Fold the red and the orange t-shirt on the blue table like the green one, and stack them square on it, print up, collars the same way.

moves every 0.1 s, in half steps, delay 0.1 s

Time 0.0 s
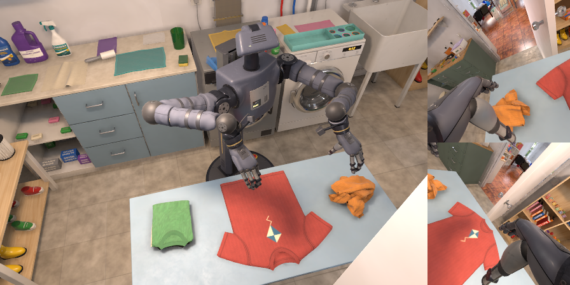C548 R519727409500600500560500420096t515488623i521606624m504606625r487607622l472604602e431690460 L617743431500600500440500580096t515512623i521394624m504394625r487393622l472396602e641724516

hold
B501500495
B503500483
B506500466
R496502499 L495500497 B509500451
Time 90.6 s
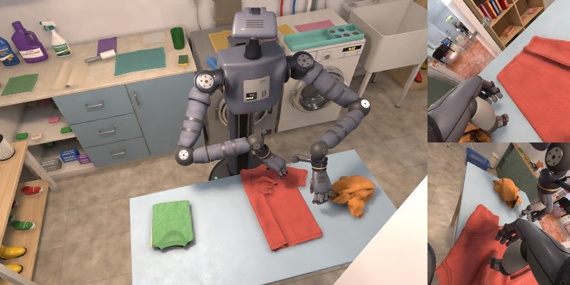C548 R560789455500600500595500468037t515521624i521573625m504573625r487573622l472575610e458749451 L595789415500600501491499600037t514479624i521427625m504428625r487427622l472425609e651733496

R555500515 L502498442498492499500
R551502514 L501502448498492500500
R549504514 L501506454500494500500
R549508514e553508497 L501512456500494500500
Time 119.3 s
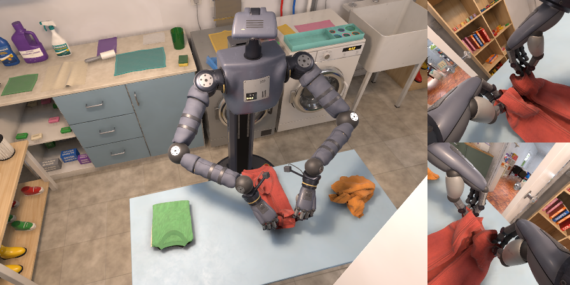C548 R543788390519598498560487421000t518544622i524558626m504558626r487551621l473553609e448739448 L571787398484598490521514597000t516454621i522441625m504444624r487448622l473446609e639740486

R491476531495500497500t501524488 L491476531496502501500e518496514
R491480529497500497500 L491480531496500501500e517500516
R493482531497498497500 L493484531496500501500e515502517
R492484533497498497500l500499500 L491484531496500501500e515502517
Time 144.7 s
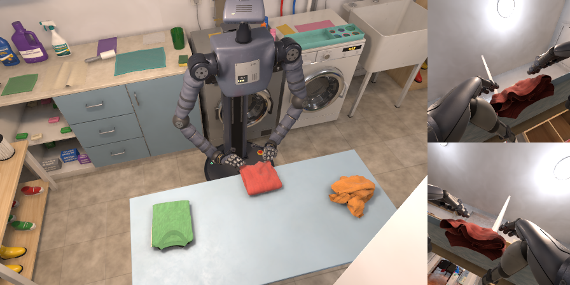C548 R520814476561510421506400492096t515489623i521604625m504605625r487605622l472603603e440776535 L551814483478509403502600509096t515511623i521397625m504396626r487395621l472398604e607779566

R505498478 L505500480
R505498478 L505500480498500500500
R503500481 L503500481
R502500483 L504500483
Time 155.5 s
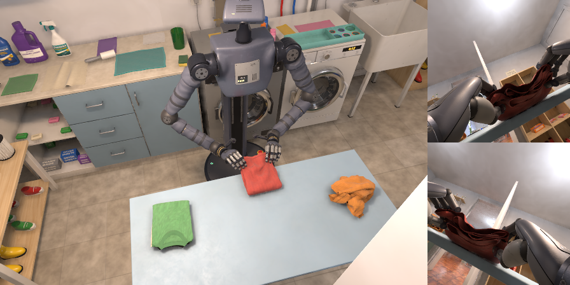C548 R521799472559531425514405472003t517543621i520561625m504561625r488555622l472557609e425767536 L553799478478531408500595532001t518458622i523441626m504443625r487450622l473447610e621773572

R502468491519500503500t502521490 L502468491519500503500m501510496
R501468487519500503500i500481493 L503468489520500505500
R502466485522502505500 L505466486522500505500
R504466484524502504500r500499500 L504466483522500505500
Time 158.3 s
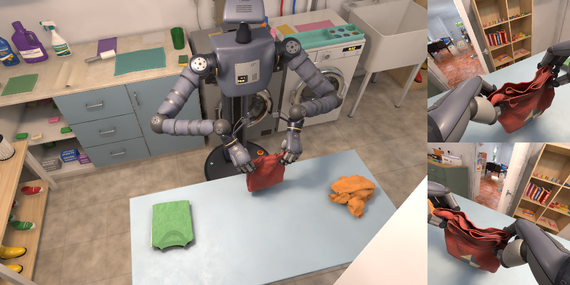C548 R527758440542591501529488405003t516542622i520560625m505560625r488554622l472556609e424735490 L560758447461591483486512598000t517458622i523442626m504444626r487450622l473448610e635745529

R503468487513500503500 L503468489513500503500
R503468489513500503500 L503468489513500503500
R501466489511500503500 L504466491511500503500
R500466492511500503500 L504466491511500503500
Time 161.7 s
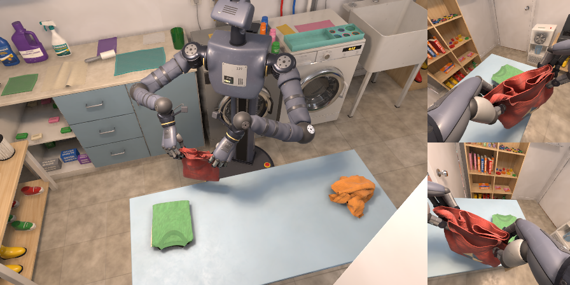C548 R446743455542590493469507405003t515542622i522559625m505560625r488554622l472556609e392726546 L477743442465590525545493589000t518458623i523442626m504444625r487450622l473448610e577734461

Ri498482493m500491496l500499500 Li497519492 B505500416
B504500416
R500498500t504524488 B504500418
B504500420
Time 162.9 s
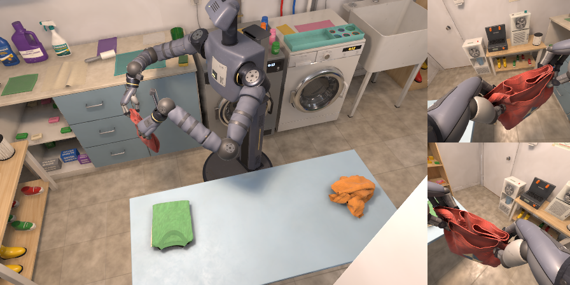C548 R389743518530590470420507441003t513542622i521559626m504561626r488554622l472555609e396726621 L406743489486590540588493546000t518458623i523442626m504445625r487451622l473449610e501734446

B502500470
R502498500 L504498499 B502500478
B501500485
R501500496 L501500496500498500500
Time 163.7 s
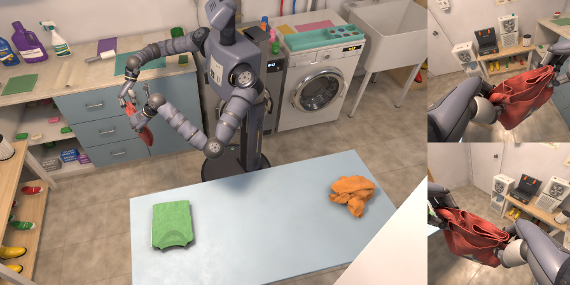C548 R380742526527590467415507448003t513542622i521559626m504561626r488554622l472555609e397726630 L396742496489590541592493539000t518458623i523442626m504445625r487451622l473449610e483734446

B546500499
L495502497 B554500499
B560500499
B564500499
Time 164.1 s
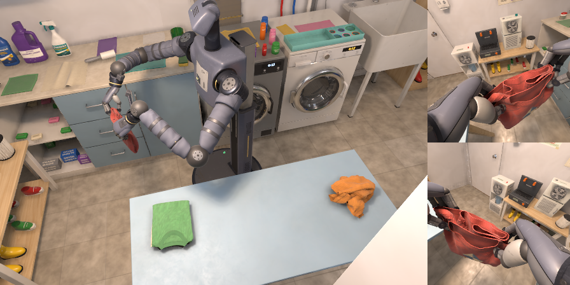C548 R360743515527590467415507448003t513542622i521559626m504561626r488554622l472555609e377726619 L375743486489590541592493539000t518458623i523442626m504445625r487451622l473449610e463734435

B566500500
B566500500
B564500501
B559500501
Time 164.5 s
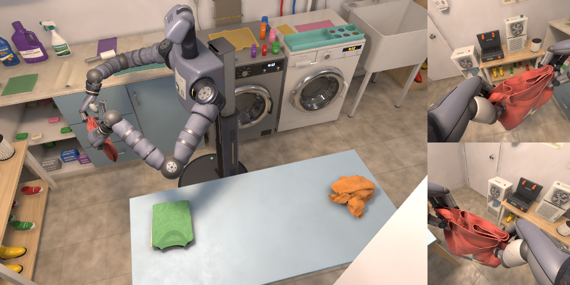C548 R337743503528590467415507448003t513542622i521559626m504561626r488554622l472555609e358726609 L352743474490590541592493539000t518458623i523442626m504445625r487451622l473449610e444734425

B553500501
B546500500
B536500500
B525500500
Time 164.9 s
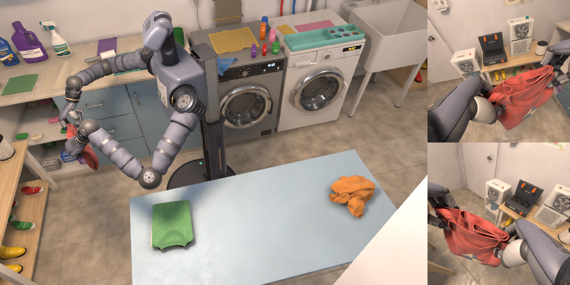C548 R317743493528590467415507448003t513542622i521559626m504561626r488554622l472555609e337726598 L333743463490590542592493539000t518458623i523442626m504445625r487451622l473449610e424734414

B514500500
B505500502
B501500508
B501500518
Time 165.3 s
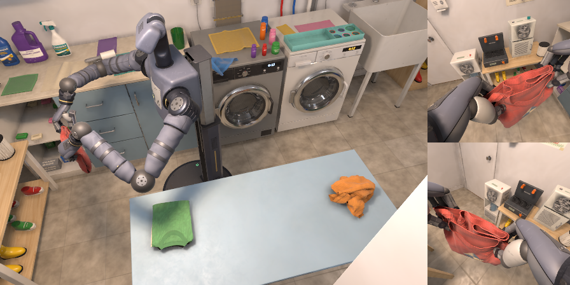C548 R313743490528590467415507448003t513542622i521559626m504561626r488554622l472555609e331726595 L328743461490590541592493539000t518458623i523442626m504445625r487451622l473449610e417734411

B502500528
L499502494 B503500537
R501500496 B504500544
B505500551
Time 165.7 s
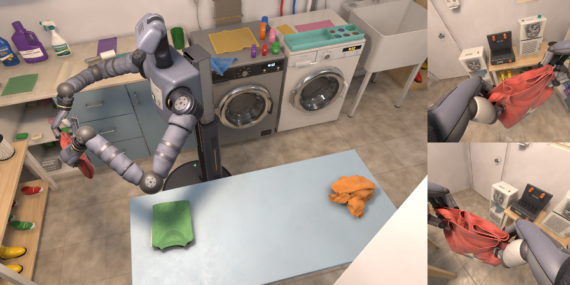C548 R317743476531590470421507439003t513542622i521559626m504561626r488554622l472555609e323726581 L336743448485590540587493549000t518458623i523442626m504445625r487451622l473449610e429734408

L504498499m500509496 B506500558
B507500565
Li497520492 B507500570
R501500498 Lt501475487 B507500574
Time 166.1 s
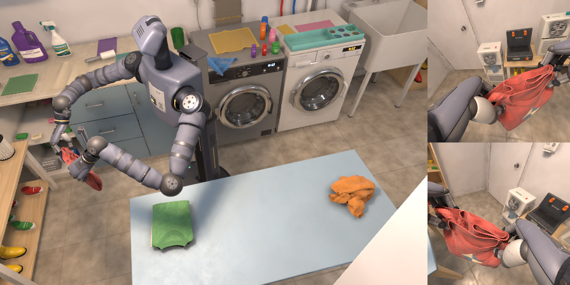C548 R326743454535590476432507427003t514542622i521559626m504561626r488554622l472555609e316726563 L349742429479590537578493562000t518458623i523442626m503445625r487451622l473449610e445734405

L502500500 B507500578
B508500581
B508500582
L502500500 B508500582
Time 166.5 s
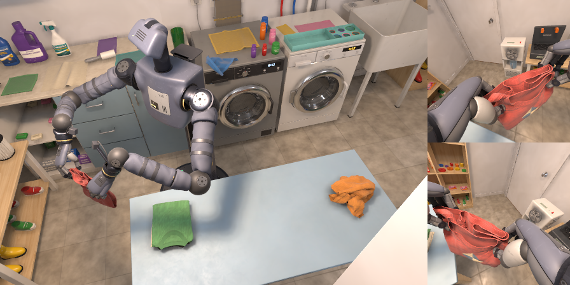C548 R345743426540590485451507413003t514542622i521559626m504561625r488554622l472555609e310726530 L373743407471590531561493579000t517458623i520442626m503445625r487451622l473449610e472734406

B508500582
B508500581
B508500578
B507500573
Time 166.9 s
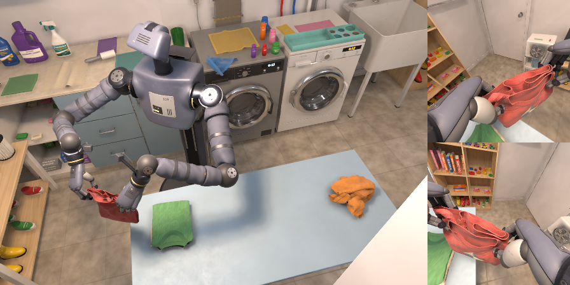C548 R371743402542590495473507404003t515541622i521559626m504560625r488554622l472555609e312726494 L403743391464590523541493591000t516458623i520442626m503445626r487451622l473449610e499735413

R500500500 B507500568
B506500563
B505500556
L498498500 B505500548
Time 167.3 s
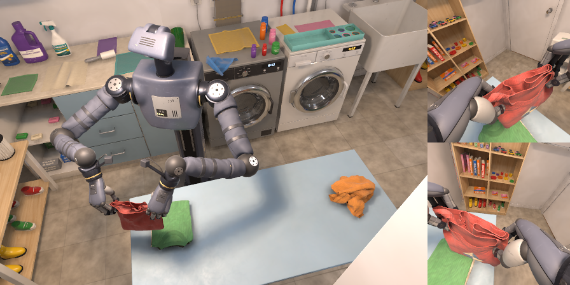C548 R396743388542590503493507401003t515541622i521559626m504560625r488554622l472555609e320726465 L430743383460590516522493597000t516458623i520442626m503445626r487451622l473449610e520735425

R499498502 B504500540
B503500532
R496500501 B502500522
R497498503 L499500502 B502500512
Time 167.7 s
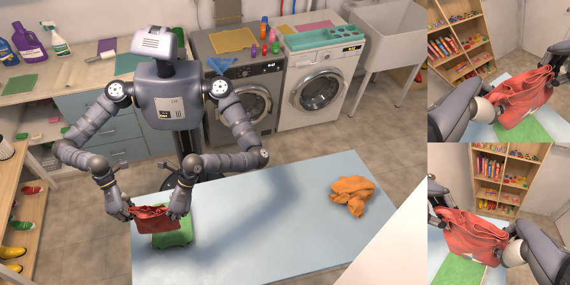C548 R412743382542590509505507400003t515541622i521559626m504560625r488554622l472555609e329726447 L446743381458590511510493599000t516458623i520442626m503445626r487451622l473449610e532734435

L496500501
R496500501
hold
hold
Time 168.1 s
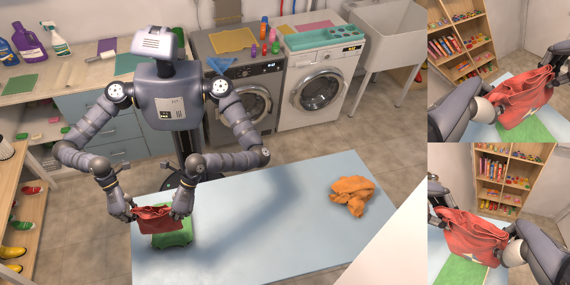C548 R413743382542590509506507400003t515541622i521559626m504560625r488554622l472555609e329726446 L446743381458590510509493599000t516458623i520442626m503445626r487451622l473449610e532735435

hold
hold
hold
hold
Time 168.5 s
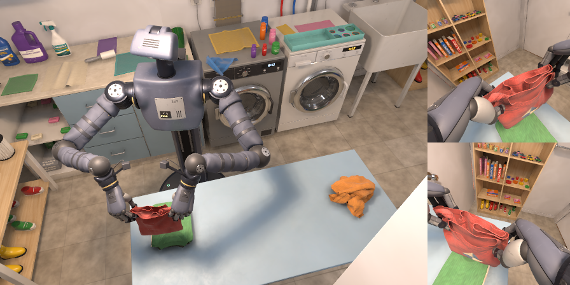C548 R413743382542590509505507400003t515541622i521559626m504560625r488554622l472555609e329726446 L446743381458590510509493599000t516458623i520442626m503445626r487451622l473449610e532735435

hold
hold
hold
hold
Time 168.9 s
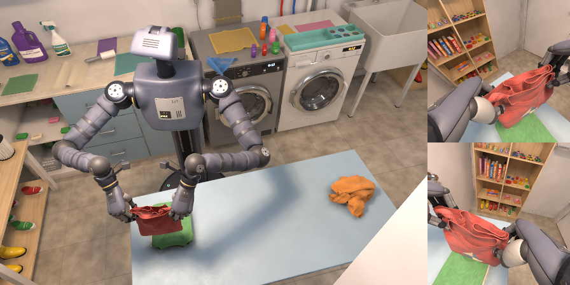C548 R413743382542590509505507400003t515541622i521559626m504560625r488554622l472555609e329726446 L446743381458590510509493599000t516458623i520442626m503445626r487451622l473449610e532735435

hold
hold
R503500518500498500500 L503500520502498500500
R505500534502496500500 L504500540502496500500
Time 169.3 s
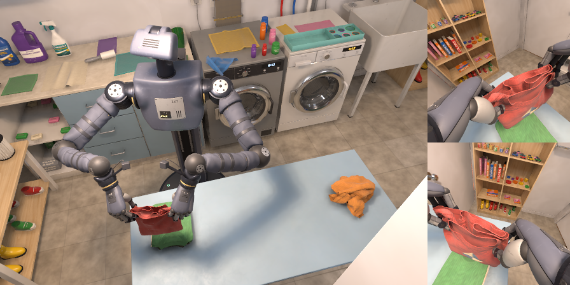C548 R413743382542590509506507400003t515541622i521559626m504560625r488554622l472555609e329726446 L446743381459590510509493599000t516458623i520442626m503445626r487451622l473449610e532735435

R504502540502494500500 L504502548502494500500
R504502540502494501500 L506502546502494500500
R504504538504496501500 L505504542502496501500
R505504536504496499500 L504506540504496501500
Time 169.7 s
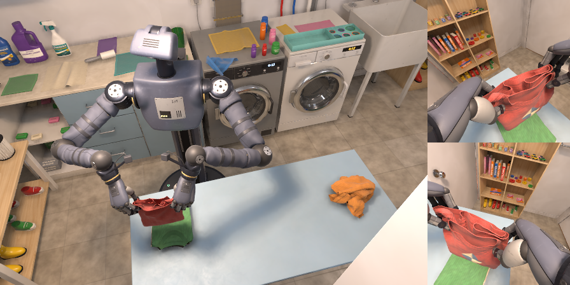C548 R414743391541590512509509401003t515541622i521559626m504560625r488554622l472555609e327726449 L447743391458590510505492600000t516458623i520442626m503445626r487451622l473449610e535736438

R505506534502494500500 L504506540504496499500
R505506534502496500500 L504504540502496500500
R502506532504496499500 L504506538502496500500
R504506530504496501500 L503508536
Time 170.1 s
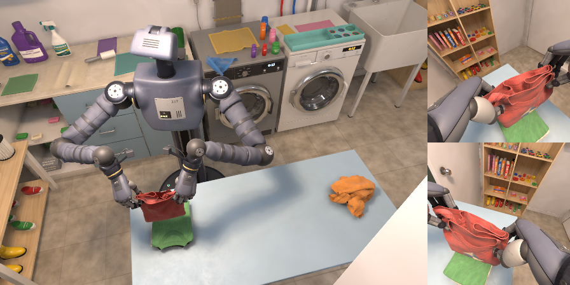C548 R415745398541590515512510401003t515541622i521559626m504560625r488554622l472555609e325727451 L448745400458590510502490599000t516458623i520442626m503445626r487451622l473449610e537738440

R504508530502496501500 L502508532504498499500
R503508528502496500500 L504508530504498501500
R503508526502496500500r500499500 L502508531504498501500
R503508526 L502510531502496500500
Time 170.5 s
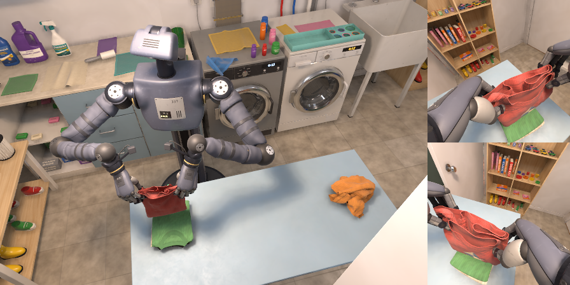C548 R415746404541590517515512402003t515541622i521559626m504560625r488554622l472555609e323728454 L449746407457590511500487599000t516458623i520442626m503445626r487451622l473449610e538740442

R503512526502498501500 L503510528
R502512524502498501500 L503512526502498500500
R502514522502498500500 L503514526
R502516522502498500500 L502516524502498500500
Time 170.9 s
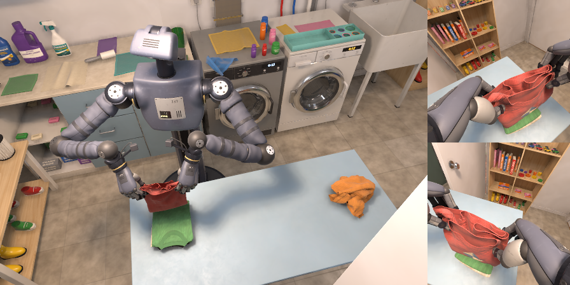C548 R416749410540590519516514402003t515541622i521559626m504560625r488553622l472555609e322728456 L449749413457590512498486599000t516458623i520442626m503445626r487451622l473449610e539742444

R502516522502498500500 L502516524502498500500
R501516520502498500500i499482493 L502516522502498501500
R503518518502498501500 L501518520
R502518516502498501500 L501518518502500500500e509504510
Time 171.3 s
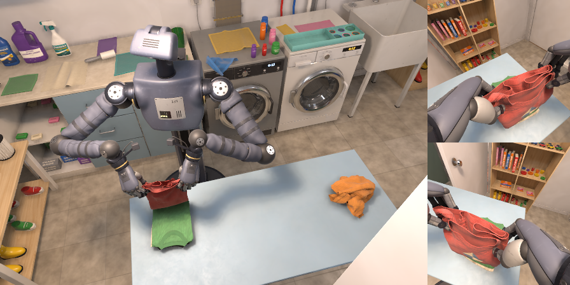C548 R416752414540589521518515403003t515541622i521559626m504560625r488553622l472555609e321730458 L449752418456589512497485599000t516458623i520442626m503445626r487451622l473449610e540744447

R501510510t503525488 L501510512502500500500
hold
L500500500
R500500500
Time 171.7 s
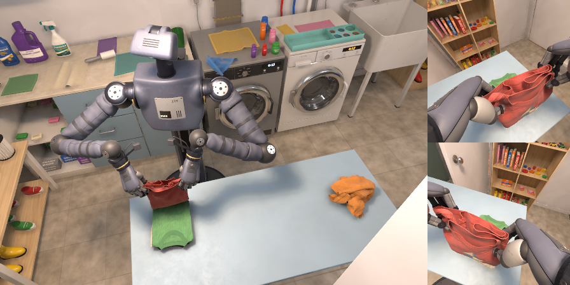C548 R416754416539589522518516403003t515541623i520559626m504560625r488553622l472555609e320730459 L449754420457589513497484599000t516458623i520442626m503445626r487451622l473449610e541745448

hold
hold
hold
L500500500
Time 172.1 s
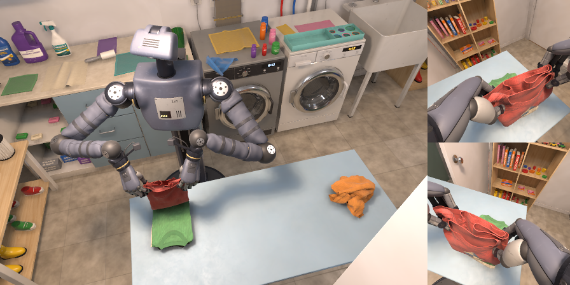C548 R416754416539589522518516403003t515541623i520559626m504560625r488553622l472555609e320730459 L449754420457589513497484599000t516458623i520442626m503445626r487451622l473449610e541745448

hold
hold
hold
hold
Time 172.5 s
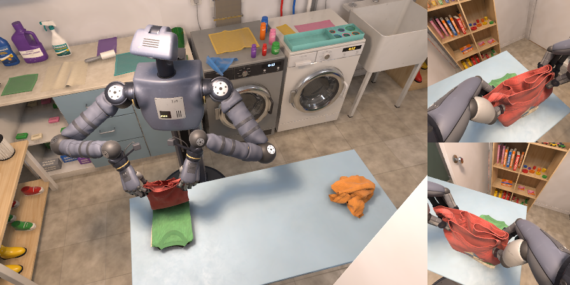C548 R416754416539589522518516403003t515541623i520559626m504560625r488553622l472555609e320730459 L449754420457589513497484599000t516458623i520442626m503445626r487451622l473449610e541745448

hold
hold
hold
hold
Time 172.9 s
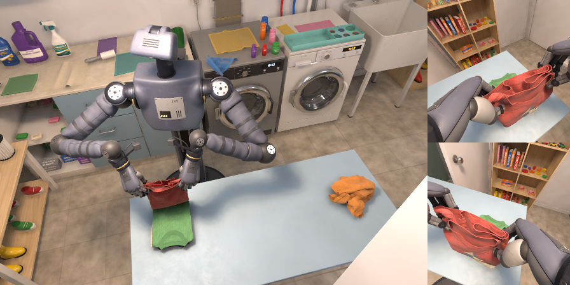C548 R416754416539589522518516403003t515541623i520559626m504560625r488553622l472555609e320730459 L449754420457589513497484599000t516458623i520442626m503445626r487451622l473449610e541745448

hold
R500508500 L500508500
R500514498 L502514500
R500516498502500500500 L501518498502498500500
R501516496504500499500 L501516496504498501500
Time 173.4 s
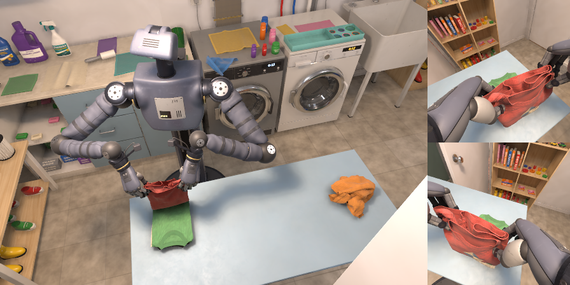C548 R416756416539589522518516403003t515541623i520559626m504560625r488553622l472555609e320731460 L449756420457589513497484599000t516458623i520442626m503445626r487451622l473449610e542745449

R501516496504500501500 L499514496504500501500
R500512494504500501500 L501512496504500501500
R502510491506500500500 L502512491506500500500
R503510487506500500500 L502510485506500500500
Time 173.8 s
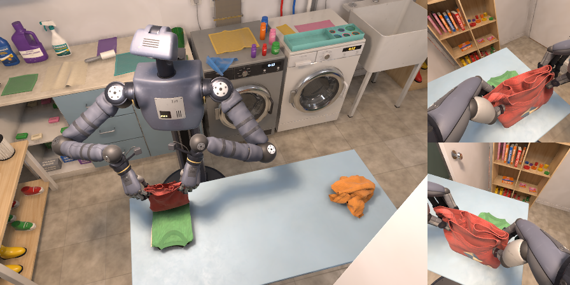C548 R416759415539589525518519403003t515541623i520559626m504560625r488553622l472555609e321732460 L449759419456589516497481598000t516458623i520442626m503445626r487451622l473449610e542747450

R503508479509500502500 L503508479508500500500
R501508473511500501500 L504506474511500501500
R505506470513500501500 L505506470513500503500
R504508468513500501500 L504506468513500501500
